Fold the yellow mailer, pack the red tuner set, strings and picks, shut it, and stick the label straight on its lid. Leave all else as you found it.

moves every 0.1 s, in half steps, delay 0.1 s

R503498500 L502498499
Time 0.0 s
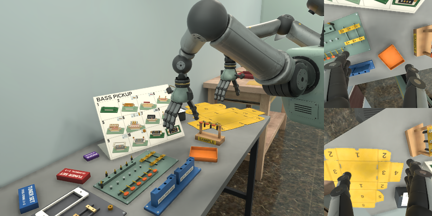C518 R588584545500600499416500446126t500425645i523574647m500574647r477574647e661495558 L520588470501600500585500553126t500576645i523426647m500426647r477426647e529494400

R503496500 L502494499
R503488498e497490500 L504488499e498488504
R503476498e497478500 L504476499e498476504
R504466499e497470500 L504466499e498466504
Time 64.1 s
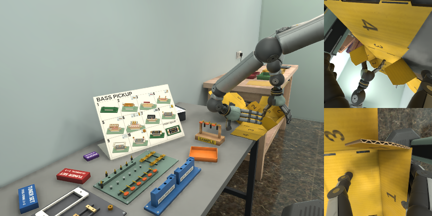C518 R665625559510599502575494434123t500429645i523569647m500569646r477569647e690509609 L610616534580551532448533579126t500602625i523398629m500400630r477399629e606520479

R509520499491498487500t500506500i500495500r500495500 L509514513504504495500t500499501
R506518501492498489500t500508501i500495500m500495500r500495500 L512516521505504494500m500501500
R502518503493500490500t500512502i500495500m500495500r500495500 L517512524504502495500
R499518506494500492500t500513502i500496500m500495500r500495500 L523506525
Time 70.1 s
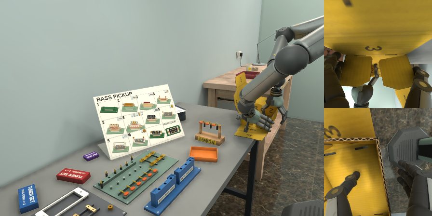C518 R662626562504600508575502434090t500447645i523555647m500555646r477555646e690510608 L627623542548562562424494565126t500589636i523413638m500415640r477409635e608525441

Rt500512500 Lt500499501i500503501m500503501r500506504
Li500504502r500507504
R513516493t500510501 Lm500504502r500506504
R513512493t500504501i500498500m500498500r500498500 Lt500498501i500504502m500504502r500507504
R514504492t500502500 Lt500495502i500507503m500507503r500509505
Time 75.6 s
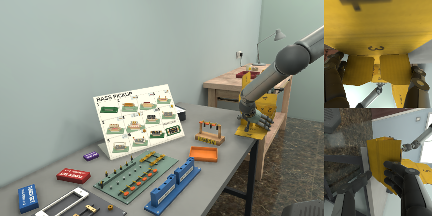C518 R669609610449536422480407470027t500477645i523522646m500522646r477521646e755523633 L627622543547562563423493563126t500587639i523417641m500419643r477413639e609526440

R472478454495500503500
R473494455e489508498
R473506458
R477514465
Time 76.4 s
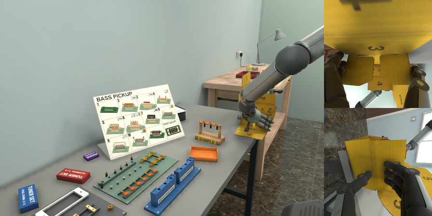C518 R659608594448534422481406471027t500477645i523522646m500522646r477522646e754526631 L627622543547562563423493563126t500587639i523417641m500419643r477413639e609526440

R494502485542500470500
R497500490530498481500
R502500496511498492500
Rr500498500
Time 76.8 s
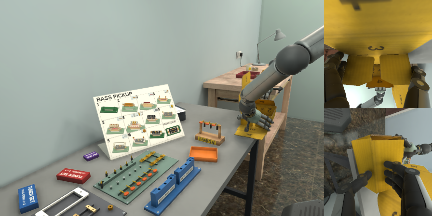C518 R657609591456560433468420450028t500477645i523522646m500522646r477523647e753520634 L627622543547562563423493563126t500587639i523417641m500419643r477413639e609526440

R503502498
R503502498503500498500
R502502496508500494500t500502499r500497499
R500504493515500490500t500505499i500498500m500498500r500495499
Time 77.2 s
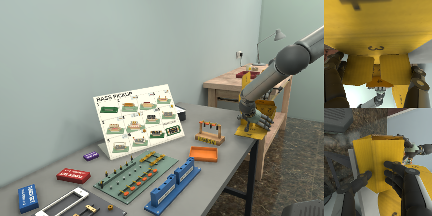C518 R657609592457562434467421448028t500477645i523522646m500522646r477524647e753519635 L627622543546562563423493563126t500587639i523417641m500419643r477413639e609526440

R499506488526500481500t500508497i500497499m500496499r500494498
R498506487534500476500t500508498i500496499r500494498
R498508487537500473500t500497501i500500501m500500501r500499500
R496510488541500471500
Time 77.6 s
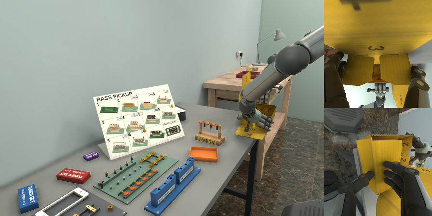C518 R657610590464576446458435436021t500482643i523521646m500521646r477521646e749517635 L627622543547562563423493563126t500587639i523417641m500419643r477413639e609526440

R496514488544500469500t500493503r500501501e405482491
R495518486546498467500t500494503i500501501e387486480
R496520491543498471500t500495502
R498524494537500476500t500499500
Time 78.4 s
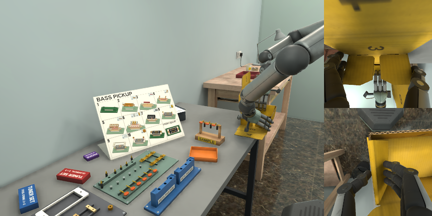C518 R655618588494600492446490417026t500476645i523521647m500520646r477521647e717515628 L627622543547562564423493563126t500587639i523417641m500419643r477413639e609526440

R507526503498500501500i500499500m500499500
R505518504495500503500t500510497i500494499m500494499r500494498
R505510504493502505500t500521491i500488496m500488496r500488496
R508506504492502506500t500530485i500483494m500483494r500483494
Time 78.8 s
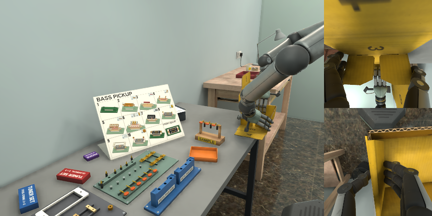C518 R655623588494599491446489417023t500479644i523520646m500520646r477520646e718517627 L627622543547562563423493563126t500587639i523417641m500419643r477414639e609526440

R509506506489500505500
R509506506489500505500i500484494
R509504506490500507500t500525487m500484494
R508502504490500507500t500524488i500485495m500485495r500486495
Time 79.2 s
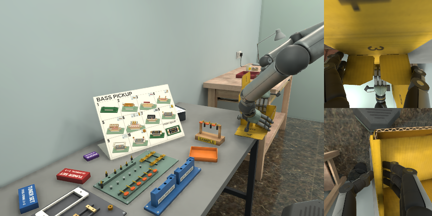C518 R656624589490598484446481418013t500485642i523516645m500516645r477516645e723518629 L627622543547562563423493563126t500587639i523417641m500419643r477414639e609526440

R508502504487500507500r500487496
R505500504489500508500t500521489
R504498502490500507500i500489496m500489496
R504498502490500507500i500488496m500488496r500488496
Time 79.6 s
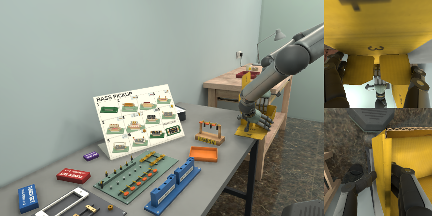C518 R657624590484596477447472420004t500490641i523512644m500511644r477511644e730519631 L627622543547562563423493563126t500586639i523416641m500419643r477413639e609526440

R504498502489500508500m500487496
R504496502489500508500
R504496502490500507500t500520490i500486495m500486495r500487495
R503498500493500505500
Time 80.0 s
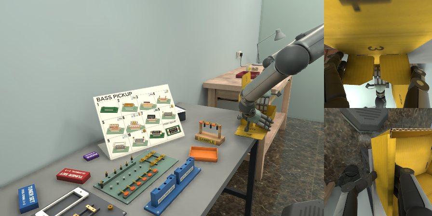C518 R657624590479593469449463422004t500490641i523512645m500511645r477511645e735519632 L627622543547562563423493563126t500586639i523416641m500419643r477413639e609526440

R503498500497500502500
hold
hold
Rt500521489i500485493m500485493r500486494
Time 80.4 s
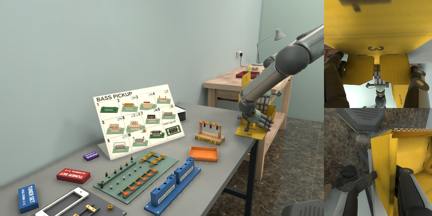C518 R658624590478591466450460424003t500490642i523512646m500511646r477511646e736519633 L627622543547562563423493563126t500586639i523416641m500419643r477413639e609526440

hold
hold
R501498502
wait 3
R502502499493500505500t500516493i500487494m500487494r500488495
R502508499487500509500t500512495i500489495m500489495r500490496
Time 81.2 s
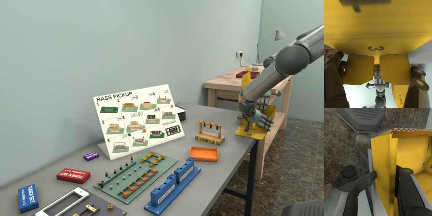C518 R657624591478591466450460424003t500490642i523512646m500511646r477511646e736519633 L627622543547562563423493563126t500586639i523416641m500419643r477414639e609526440

R504512499485500510500t500510497i500490496m500490496r500492497
R503516498487500509500t500508497i500491496m500491496
R503520498489500505500t500506498i500491496r500492496
R503522498492500503500t500504499i500491496
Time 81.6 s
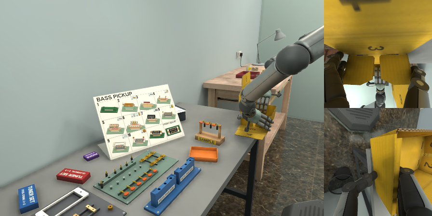C518 R657624591472586458453449428004t500491641i523513646m500513646r477513646e740521633 L627622543546562563423493563126t500586639i523416641m500419643r477414639e609526440

R502524496t500506498i500493497m500493497r500494497
R502524496496500501500i500493498m500493498
Ri500493498m500493498r500493498
Rt500504500r500493498
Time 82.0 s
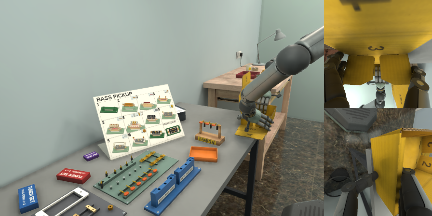C518 R657625591470584455454446430004t500492639i523514646m500514646r477514646e741522632 L627622543546562564423493563126t500586639i523416641m500419643r477414640e609526441

hold
hold
R501516494513500491500t500508498i500490497m500490497r500490497 L494492485499496506500t500499500r500501500
R503510493528500480500t500509497i500489497m500489497e453488497 L484486467497490512500t500501500r500499500
R503504493537500473500t500509497r500489497 L475478451494486516500i500499499
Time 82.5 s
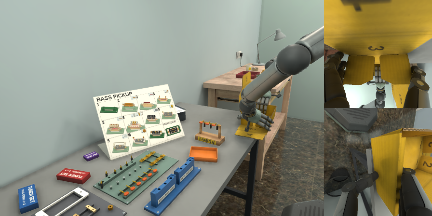C518 R657625591472586458453450428004t500493639i523515646m500515646r477515646e740521632 L627622541545563564422492562126t500586639i523417641m500419643r477415640e609525439

R502498496539500472500 L472470444493482517500t500502498i500497498m500496497r500497498
R503500498528500480500 L480468448490482510500t500502498i500496497m500494496
R506502501513500491500t500512494i500491497m500491497r500491497 L491468460483484500500t500497501i500502501m500499499r500504502
L496462471471482491500t500498501i500502502m500499500r500503502
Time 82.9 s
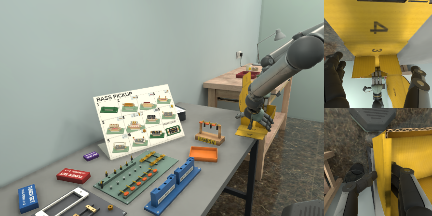C518 R657624591487597481447477419004t500491641i523513646m500512646r477512646e727518631 L621617530530570564416487553126t500587638i523414639m500417641r477413639e610518425

Rt500514493r500492497 L500458473460480485500t500497502i500500501m500501501
L505458472448476478500t500496503i500502502m500503502r500504503
L503456470439472477500t500495503i500506503m500505503r500506503
L505458472438468475500t500494504i500507504m500506504r500507504e467474568
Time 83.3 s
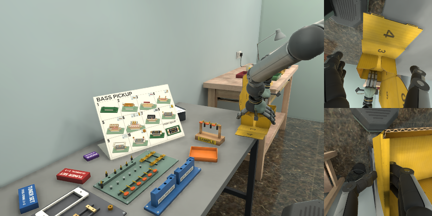C518 R657624591488598482446478418004t500491642i523512646m500512646r477512646e726518630 L621609523530583547409510540126t500585639i523415640m500416641r477416641e608511424

L506462474439466473500t500497502i500503501m500502501r500503501
L505466477445466471500t500491504i500504502m500504502r500505502
L507472478453466472500t500498501i500502501r500502501
L505482479468466476500t500496502i500503502m500505503r500503502
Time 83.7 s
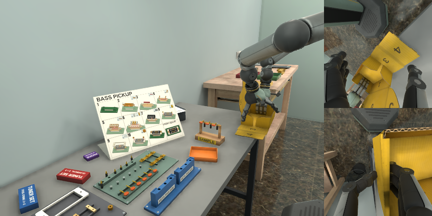C518 R657624591488598482446478418004t500491642i523512646m500512646r477512646e726518630 L621601517539590517408539506126t500580643i523421643m500421644r477422644e602506437

L502492479482464478500t500497501i500504502r500503502
L499506478495456479500t500497501i500507502m500505501r500504502
L497518478505450479500t500496501i500505502m500506501r500505502
Rt500515492i500492497m500492497 L498528477512446479500t500494500i500506501m500505500r500507501
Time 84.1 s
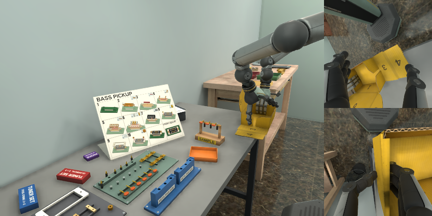C518 R657624591488598482447478418004t500491642i523512646m500512646r477512646e726518630 L621599512550585516420553473126t500575645i523426646m500426647r477425646e603507435

L499532478515444480500t500492500i500506500m500505500
L499534481516444481500t500496500i500505500m500504500
L500532486517450486500t500497500i500505500m500504500r500503500
L499524488513464491500t500498500i500504500m500504500r500504500
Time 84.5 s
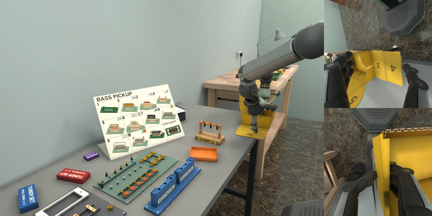C518 R657624591488598482446479418004t500491642i523512646m500512646r477512646e726518630 L621606508550574545446567450117t500568645i523433647m500433647r477432647e612511417

L500516493510476493500t500497500
L502508499505488497500i500501500m500499500r500499500
Ri500493498m500493498r500493498 Lt500494502i500504501m500503501r500502501
Lt500501500i500499500m500500499r500500499
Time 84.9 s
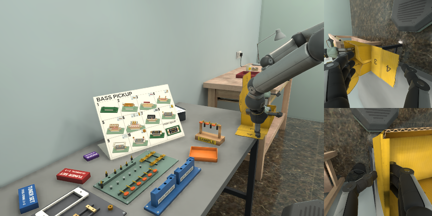C518 R657624591488598482446478418004t500491642i523513646m500512646r477513646e726518630 L620609507544567559461574445111t500566645i523437647m500437647r477436647e616511411

Lt500499500i500501500m500501500r500500499
Lt500493500i500504500m500503500r500503500
R504504499 Lt500500499i500499500m500499500r500501500
Rt500516491i500491497m500491497r500492497 Lr500501500
L504498502
hold
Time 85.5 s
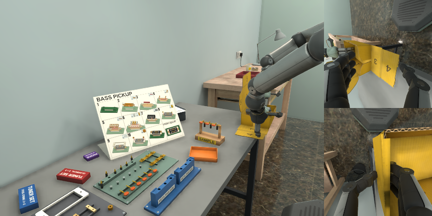C518 R657624591488598482446479418004t500491641i523513646m500513646r477513646e726518630 L620610507544567559460574445107t500563646i523438647m500438647r477438647e616511411

hold
hold
Rt500508496i500496499m500496499r500496499 L503504500502498499500t500496500i500502500m500503500r500503500
R503502500t500500501i500499500m500499500r500499500 L502510499503494498500t500495500i500504500m500504500r500504500
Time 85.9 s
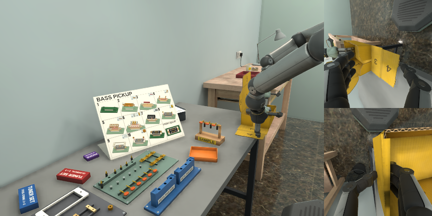C518 R657624591488598482446478418004t500491641i523513646m500513646r477513646e726518630 L620610507544567560461574445110t500564645i523437647m500437647r477437647e616511411

Rt500499500i500501500m500501500r500501500 L499518496506492498500r500504500
L498524494509492496500t500495500i500505500m500504500r500504500
Rt500499500i500501500m500501500r500501500 L500530493510490493500t500498500m500504500r500504500
Rt500499500i500501500m500501500r500501500 L498532494511488495500t500497500i500505500m500505500r500506500
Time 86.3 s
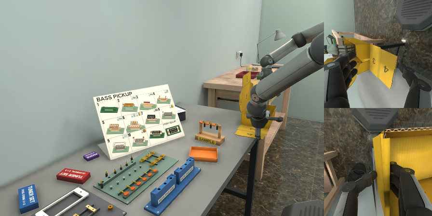C518 R657624591488598482446479418007t500490642i523514646m500514646r477514646e726518630 L620614506542563565466578447100t500559645i523442647m500442647r477442647e617514410

Rt500495500i500506500m500506500r500505500 L498532494509488496500t500494500m500504500
R503502498503500498500t500486502i500509500m500509500r500509500 L498530494509488496500t500491500i500505500m500504500r500505500e505520507
R499498498513498493500t500481502i500512500m500512500r500512500 L499526496509490496500t500492500m500504500r500505500
R493494497522500487500t500482502i500512500m500512500r500512500 L500520497507492495500t500499500i500504500m500504500r500505500
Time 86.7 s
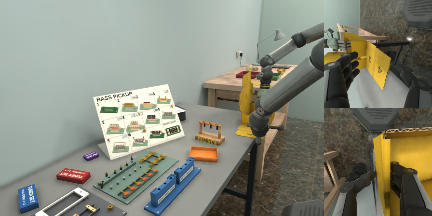C518 R658625591490598484446481418020t500483643i523520647m500520646r477520646e725518630 L619621505539556573474583450089t500553645i523447647m500446647r477448647e619518410

R489494498532500480500t500484501i500512500m500512500r500512500 L503512505t500501500i500504500m500505500r500504500
R484496499537500476500t500489501i500510500m500510500r500510500 L507506517502498499500t500499500i500504500m500505500r500503500
R490504500527500483500t500492501 L517502537i500504500
R498516501 L525498549t500496500m500502500
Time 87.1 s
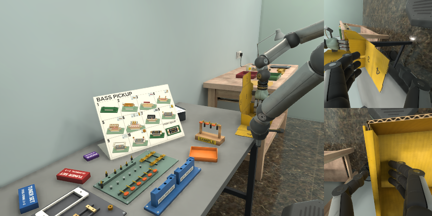C518 R655624591504600507446508416049t500466644i523533647m500533647r477533646e709517622 L620624507538553576477585452083t500552645i523451647m500452647r477452647e620521412

R507516503 L523488540t500495500i500502500m500502500r500503500
L513478522t500500499m500501500r500501500
R507512503i500502501m500502501r500502501 L505462511t500501500i500500499
Ri500502501m500502501 L503450505498500501500t500493500i500504500m500504500r500504500
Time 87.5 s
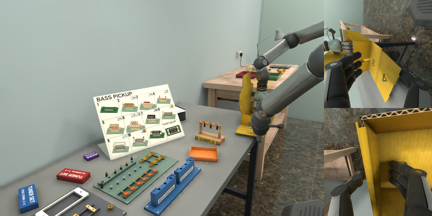C518 R654625591504600508446509417054t500463645i523535646m500535646r477535646e706518619 L623621514537553576477585452079t500550645i523453647m500453647r477454647e619523414

Rr500502501 L506442508498502501500t500481499i500510500m500510500r500509500
L505442514497504502500t500476498i500511500m500512500r500512500
Rm500503501r500503501 L505440521495506503500t500472495i500514499m500513499r500513499
Ri500503502 L507442527495506503500t500481496i500508499m500508499r500508499
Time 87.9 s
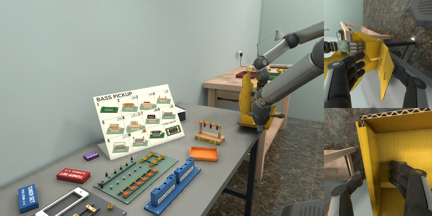C518 R654625591504600508446509416054t500463645i523534646m500534646r477534646e706518620 L624609516538555574475583451055t500535644i523462647m500462647r477463647e619517410

L505442538497510502500t500505501i500501500m500501500r500501500
Ri500503502m500503501r500503501 L509444550497514502500t500510503i500501501m500500501r500500501
R506514501r500503501 L514454561496512501500t500512503i500500501
Rm500503501 L520464569496508501500t500503501m500502500r500501500e474508546
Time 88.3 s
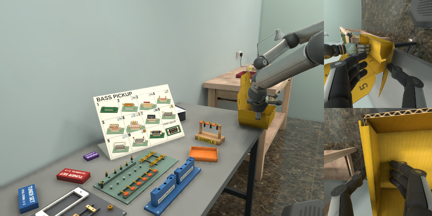C518 R654625591505600508446509417054t500463645i523535646m500535646r477535646e706518620 L625597525542558569470581450049t500533645i523467647m500467647r477467647e616514412

Rr500504501 L529474578495504503500m500501500
Ri500504501 L534482582495500503500t500493498i500503499m500503499r500503499
Rm500504501 L528488566497500502500t500492499
L510494537t500493499
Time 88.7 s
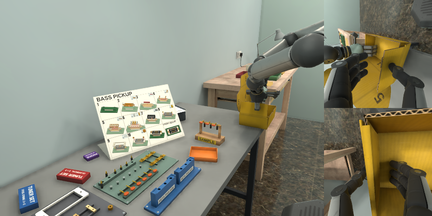C518 R654625591504600507446509416054t500463645i523535646m500535646r477535647e706518620 L631592541543561566467579448047t500533645i523469646m500469646r477469646e611517423

Ri500504501r500504501 L485504493t500495499i500502500m500502500r500502500
L461514452502500499500t500495499i500503500m500503500r500503500
Rr500504501 L443522423503500498500
Ri500504502 L437526412505500497500t500497500i500503500m500503500r500503500
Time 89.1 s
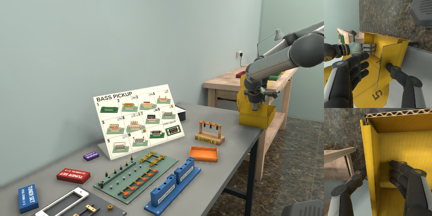C518 R654625591504600508446509416055t500463645i523535646m500536646r477535647e706518620 L626594537543561566467579449038t500527644i523471646m500471646r477471646e611517423

L443524420t500497500
L452520433500500500500t500496500i500503500m500503500r500503500
L457516443497500502500t500495500i500503500m500503500r500503500
Ri500505501 L461516449497500502500t500495499i500504500m500504500r500504500e500484493
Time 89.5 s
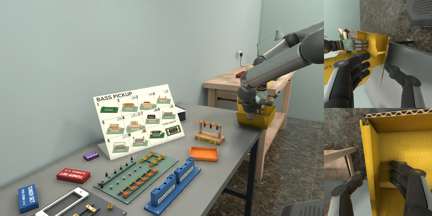C518 R654625591504600508446509417055t500463645i523535647m500535647r477535647e706518620 L614599520544560567468580450032t500524644i523474646m500474646r477474646e614513415

L465528454t500501502i500501501m500501501r500501501
L473542463502500499500t500500502i500503501m500504501r500503501
Rm500503501 L488566479510500493500t500500501i500501500m500501500r500501500
L500578500517500490500t500491498i500505499m500505499r500505499
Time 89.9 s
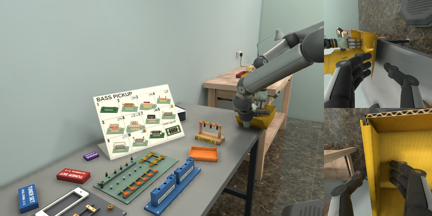C518 R654625591504600508446509416055t500463645i523535647m500536647r477535647e706518620 L607607511544559568468581450028t500523645i523477647m500477647r477477647e614513415

Ri500505501 L520562528515500490500t500499500i500502500m500502500r500501500
Rr500504500 L531528547510500493500i500502500r500502500
L533490553514500492500t500504501i500500501
L530464550519498489500i500499500m500499500r500499500
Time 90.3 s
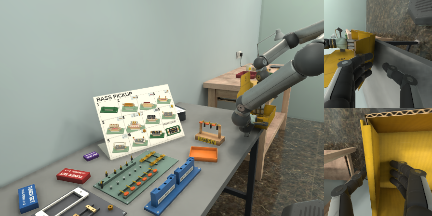C518 R654625591504600508446509416055t500463645i523535647m500536647r477536647e706518620 L611617517549548573474588460023t500520645i523480646m500480647r477479646e614524423

L530454545516498488500t500503500i500498500
L530454545515500490500
L531462547513500493500m500499500
L532472548508500497500i500498500
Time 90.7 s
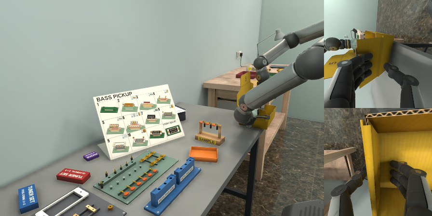C518 R654625591504600508446509416055t500463645i523535647m500536647r477537646e706518620 L617608527551534579482594471027t500523645i523479646m500479647r477478646e616527423

L534488547503500498500
Rr500502501 L530502545i500498501
Ri500506501 L526514536i500498501
L520520528498500501500
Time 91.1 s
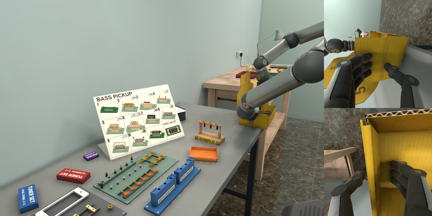C518 R654625591504600508446509416055t500463645i523535647m500536647r477537647e706518620 L623606537552531580483595474028t500523645i523478646m500478647r477478646e616530426

L517520524490500507500
Rr500501501 L512514521479500515500e485488513
L514506520463500524500i500501500e477470512
L512502516455498530500e473466517
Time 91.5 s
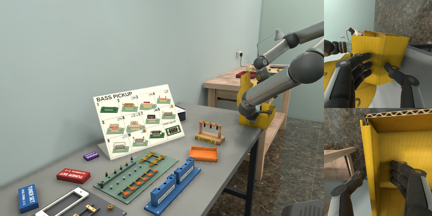C518 R654625591504600508446509416055t500463645i523535646m500535647r477536647e706518620 L626610542550543575477590464028t500523645i523475647m500478647r477478646e615531430

L507500510469498522500i500503500
L502502503487500509500i500503500
hold
hold
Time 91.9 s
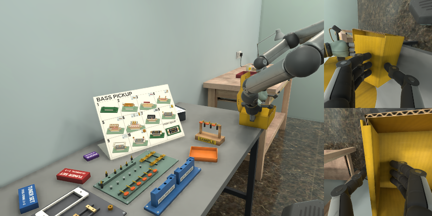C518 R654625591504600508446509416055t500463645i523535646m500535647r477536647e706518620 L627610543543561566467579449028t500523645i523476647m500478647r477478646e612526432

Rr500501500 L500502503492500506500i500504499r500501500
L497502507484502512500m500501500
Rr500500501 L497504512474504519500i500505499
L499508516465504523500
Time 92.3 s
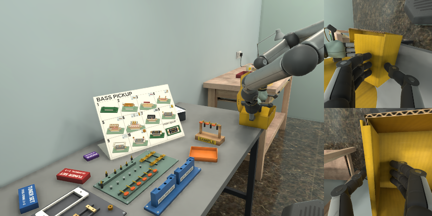C518 R654625591504600508446509416055t500463645i523535646m500535647r477536647e706518620 L627610544541569560462573443028t500523645i523477647m500478647r477479646e610525434

L500510514460502526500i500504499
Ri500507501 L502510513459502529500m500501500
L505512511456502531500
Rr500499500 L505516511453500534500i500502500
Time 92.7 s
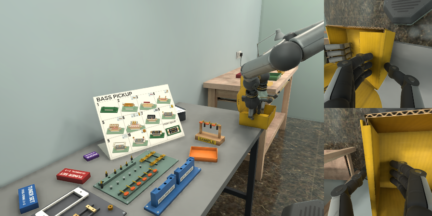C518 R654625591504600508446509416055t500463645i523535647m500535647r477536647e706518620 L626613546526589537449546427027t500523645i523480646m500479647r477479646e606523447

L507518510458500530500i500501501
Rm500504501 L505524507464500526500i500500501m500499500
L501532502476500517500
L502536499484500512500i500498502r500498501
